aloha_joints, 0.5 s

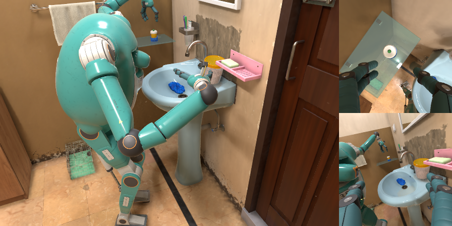R joints 31 42 -4 110 125 -74 41, 387 -102 1023, -13 99 -7, 97 11 -21, 126, tips 0 -75 146, 12 74 147, -12 74 147. L joints -50 71 90 98 85 -107 123, 156 700 1093, 14 21 -97, 82 -57 -1, 74, tips 0 46 146, 12 -45 147, -12 -45 147. Torso joints 455. Base. Camera 310 -1084 1434, -3 85 -53, 100 1 -4
[-0.870, 1.243, 1.567, 1.708, 1.481, -1.865, 2.146, 0.59, 0.000, 0.046, 0.146, 0.012, -0.045, 0.147, -0.012, -0.045, 0.147, 0.546, 0.738, -0.069, 1.923, 2.184, -1.292, 0.717, 1.00, 0.000, -0.075, 0.146, 0.012, 0.074, 0.147, -0.012, 0.074, 0.147, 0.455, 0.000, 0.000, 0.000]

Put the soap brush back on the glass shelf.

done
